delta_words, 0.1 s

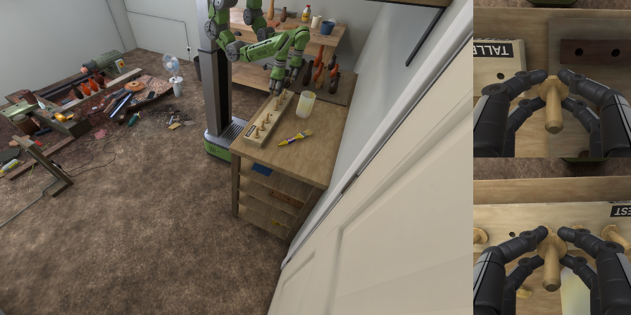R 228 584 1012, 1 100 0, 47 -1 88, 10, tips 20 -12 145, 18 14 145, -18 15 145, -18 -15 146. L 373 621 1247, 0 100 1, 48 0 88, 10, tips 20 13 145, 18 -13 145, -18 -14 145, -18 16 145. Base. Camera 1514, 1 75 66, 100 -1 0

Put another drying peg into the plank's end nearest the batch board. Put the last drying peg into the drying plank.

R left 15 down 13 near 46 tipaway 0 close 9t498518490i500470484m500471484r500532482 L left 18 up 3 near 43 tipaway 0 close 10t498481490i500530483m500531483r500468483 B500500500
